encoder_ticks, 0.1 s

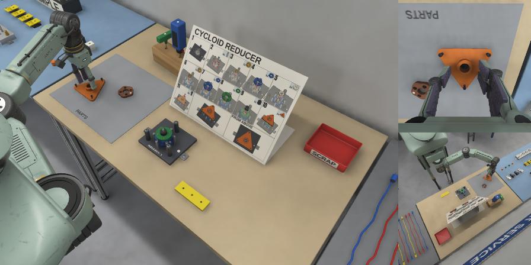R joints -86 102 85 66 -99 -99 19, 612 493 46, 0 0 -100, 1 100 0, 56. Torso joints 585. Base. Camera 198 -431 831, 48 42 -77, 64 -76 -2
1071,3207,3013,2802,922,917,2264,56,585,0,0,2048

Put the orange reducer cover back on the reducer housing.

1069,3202,3016,2807,925,922,2262,56,585,0,0,2048
